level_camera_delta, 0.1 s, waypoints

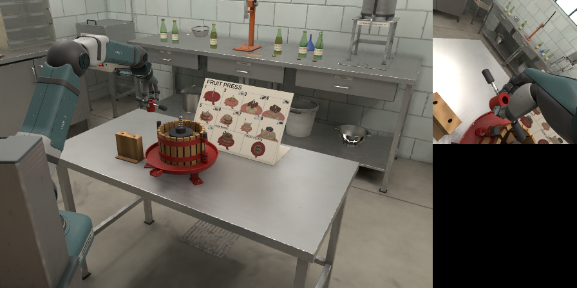R -258 483 1351, 0 100 0, 27 0 96, 28, tips 16 24 124, 21 67 125, 4 67 125. Base. Camera 716, 0 44 90, 100 -1 0

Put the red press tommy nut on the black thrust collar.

R580470440500516500486t501517496i499490497m500493497 B500500500
